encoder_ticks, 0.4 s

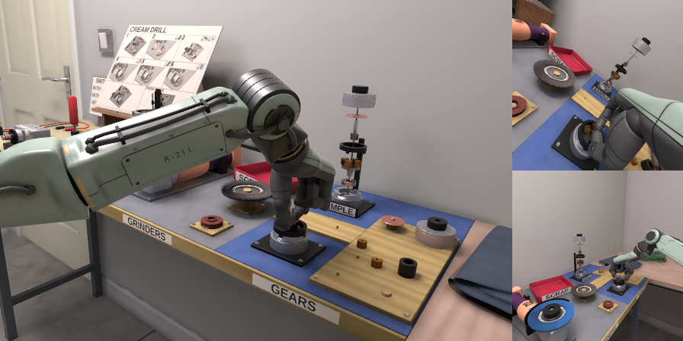R joints 36 0 109 22 -72 -31, 527 -210 41, 10 0 -100, 99 -8 10, 0, tips 23 43 129, 25 65 131, 8 54 76, -13 52 67. Torso joints 745. Base. Camera -44 -458 324, 83 48 -30, 51 -86 5
2457,2047,3287,2297,1226,1696,0,23,43,129,25,65,131,8,54,76,-13,52,67,745,0,0,2048

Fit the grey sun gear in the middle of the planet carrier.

2417,2025,3313,2193,1267,1847,0,24,49,126,26,60,128,8,53,76,-13,52,67,746,0,0,2048
